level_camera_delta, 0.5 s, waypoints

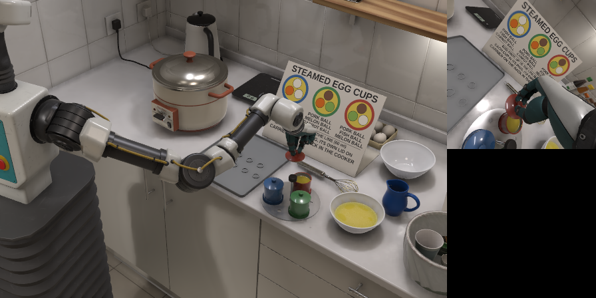R 227 1097 1495, 0 100 0, 53 0 85, 6, tips 15 37 123, 23 58 125, 6 58 124, -10 43 56, -22 42 51. Base. Camera 1236, 0 59 81, 100 0 0

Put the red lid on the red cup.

R526538462500501501494t501511496i499494498m500494498r500500500l501500500 B500501500
